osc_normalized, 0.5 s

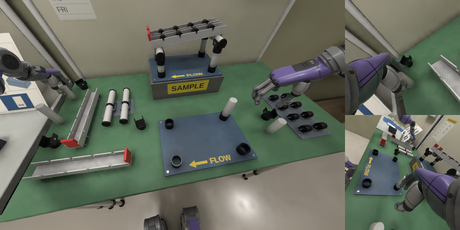R 365 -377 1005, -2 0 -100, 48 88 -1, 48, tips 15 15 124, 24 78 125, 6 78 125, -10 40 66. L 682 394 919, 0 0 -100, -100 0 0, 21, tips 15 -28 124, 23 -65 125, 6 -63 125, -10 -40 61. Base. Head -11 52. Camera 169 -15 1277, 60 -12 -79, -20 -98 0

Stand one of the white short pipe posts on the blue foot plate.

[-0.160, -0.260, -0.116, -0.005, -0.027, 0.226, 0.00, 0.000, 0.000, 0.000, 0.000, 0.000, 0.000, 0.000, 0.000, 0.000, 0.000, 0.000, 0.000, -0.130, -0.227, 0.346, -0.001, -0.001, -0.102, 0.87, 0.006, -0.008, -0.003, 0.000, 0.000, 0.000, 0.001, 0.006, -0.002, 0.000, -0.009, -0.024, 0.000, 0.000, 0.000, 0.000, 0.000]
